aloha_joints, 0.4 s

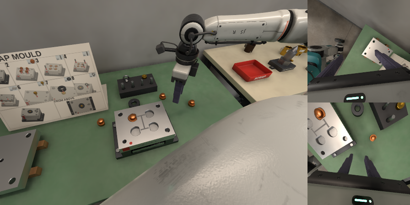R joints 107 73 -111 117 -87 83 10, 387 -338 116, 0 1 -100, 55 -84 -1, 47. L joints 150 65 -132 115 115 -93 -27, 370 330 271, 0 0 -100, 93 36 0, 128. Torso joints 361. Base. Head -34 50. Camera 133 -43 525, 53 -36 -77, -56 -83 0
[2.614, 1.139, -2.312, 2.008, 2.014, -1.629, -0.471, 1.00, 1.865, 1.266, -1.943, 2.045, -1.524, 1.447, 0.181, 0.36, 0.361, 0.000, 0.000, 0.000, -0.598, 0.880]

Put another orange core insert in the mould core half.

[2.613, 1.137, -2.312, 2.008, 2.013, -1.629, -0.470, 1.00, 1.825, 1.451, -1.941, 1.947, -1.583, 1.457, 0.180, 0.36, 0.361, 0.000, 0.000, 0.000, -0.596, 0.880]
